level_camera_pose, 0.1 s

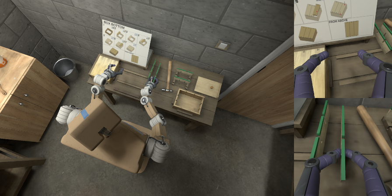R 55 1340 622, 31 57 76, 93 -2 -37, 0, tips 0 -9 145, 0 7 146. L -242 1184 647, 39 57 72, 88 0 -47, 59, tips 0 38 146, 0 -38 146. Base. Camera 1385, -1 95 31, 100 1 0
R514835406531557576593498463000t500500500i500500500 L439796412539557572588500453059t500500500i500500500 B500500500

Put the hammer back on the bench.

R514835405t500524485i500463473 L439796412539557572588500453060
